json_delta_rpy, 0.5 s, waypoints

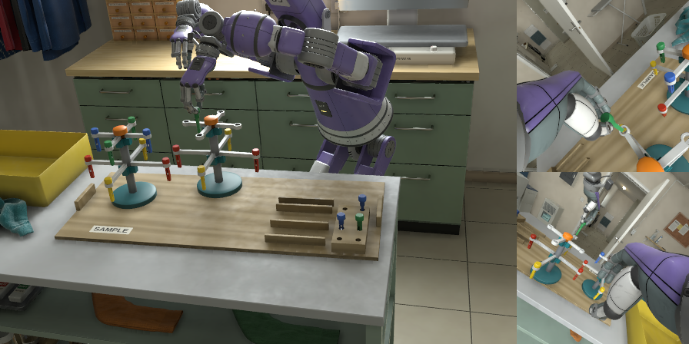R 354 -323 305, 31 22 -93, 76 53 38, 46, tips 15 16 124, 24 77 125, 6 77 125, -10 40 66. L 578 -1 311, 0 -1 -100, -97 -24 0, 14, tips 16 -32 124, 23 -62 125, 6 -60 125, -11 -42 56. Base. Camera 1511 1238 934, -59 -65 -48, -70 71 -9

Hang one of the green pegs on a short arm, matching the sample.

{"right": {"position": {"x": 0.0, "y": 0.1, "z": -0.2}, "thumb": {"thumb_x": -0.5, "thumb_y": -0.2, "thumb_z": -0.1}, "index": {"index_x": -0.1, "index_y": 0.4, "index_z": 0.0}, "middle": {"middle_x": 0.0, "middle_y": -0.1, "middle_z": 0.0}, "ring": {"ring_x": 0.0, "ring_y": -0.1, "ring_z": -0.4}}, "left": {"position": {"x": 0.0, "y": -1.3, "z": -11.6}, "rotation": {"roll": 0.1, "pitch": -0.3, "yaw": 0.0}, "grip": 0.00, "thumb": {"thumb_x": 0.6, "thumb_y": -10.5, "thumb_z": -3.2}, "index": {"index_x": -0.9, "index_y": 5.6, "index_z": -1.5}, "middle": {"middle_x": -0.3, "middle_y": 5.0, "middle_z": -2.8}, "ring": {"ring_x": 0.0, "ring_y": 0.0, "ring_z": -0.1}}, "base": {"forward": -0.1, "left": 0.1, "turn_left": 0.0}}
